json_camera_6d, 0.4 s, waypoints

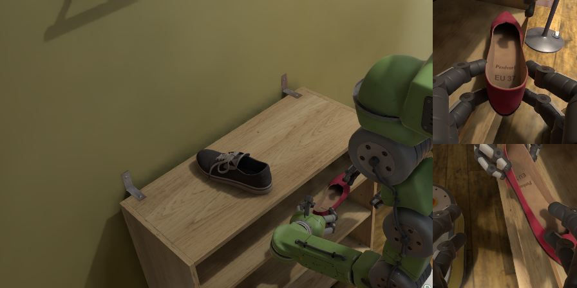R 423 137 1538, -63 77 13, -52 -54 66, 94, tips 18 -55 147, 18 55 147, -18 55 147, -18 -55 147. L 299 201 1525, 50 -18 85, 86 21 -46, 35, tips 18 27 145, 18 -25 145, -18 -23 145, -18 25 146. Camera 1620, -14 -78 -61
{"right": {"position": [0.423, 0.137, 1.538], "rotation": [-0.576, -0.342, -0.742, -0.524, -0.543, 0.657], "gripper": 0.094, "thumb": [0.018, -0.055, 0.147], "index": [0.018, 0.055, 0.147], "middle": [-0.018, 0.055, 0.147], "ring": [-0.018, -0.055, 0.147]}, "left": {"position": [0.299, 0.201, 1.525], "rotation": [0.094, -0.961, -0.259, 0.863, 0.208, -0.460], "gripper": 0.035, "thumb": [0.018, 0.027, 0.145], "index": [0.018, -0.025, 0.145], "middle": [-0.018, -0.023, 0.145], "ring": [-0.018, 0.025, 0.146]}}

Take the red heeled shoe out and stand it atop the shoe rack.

{"right": {"position": [0.416, 0.149, 1.533], "rotation": [-0.574, -0.316, -0.755, -0.606, -0.457, 0.651], "gripper": 0.094, "thumb": [0.018, -0.055, 0.146], "index": [0.018, 0.055, 0.147], "middle": [-0.018, 0.055, 0.147], "ring": [-0.018, -0.055, 0.147]}, "left": {"position": [0.318, 0.228, 1.497], "rotation": [0.193, -0.922, -0.335, 0.686, 0.371, -0.625], "gripper": 0.020, "thumb": [0.018, 0.001, 0.135], "index": [0.018, 0.011, 0.128], "middle": [-0.018, 0.012, 0.128], "ring": [-0.018, -0.012, 0.128]}}
